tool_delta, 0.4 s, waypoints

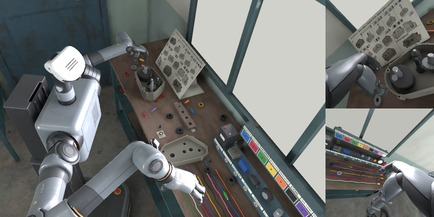R 102 853 400, 0 100 0, 100 0 -9, 96, tips 17 -13 122, 29 106 123, 6 107 125, -18 107 121. L -85 1150 1437, 3 100 2, -86 4 -51, 49, tips 17 -13 124, 26 -79 125, 6 -79 125, -13 -40 66. Base. Camera 1303, 4 75 66, 100 -5 0

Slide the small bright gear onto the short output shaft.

R500500500 L423499552498498443499t500500500i500500500m500500500r500500500 B500500500
